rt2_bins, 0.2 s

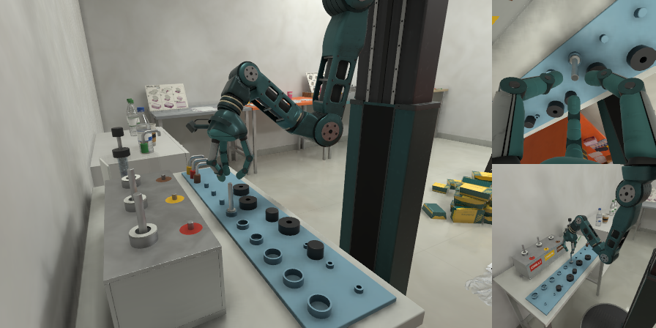R 416 -25 129, 0 0 -100, -92 -40 0, 34, tips 0 -26 152, 22 13 152, -22 13 152. Base. Camera 661 612 376, -40 -86 -31, -90 43 -4

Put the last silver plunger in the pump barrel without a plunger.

0 128 128 113 128 128 128 208 128 131 128 125 126 128 130 126 128 128 128 128
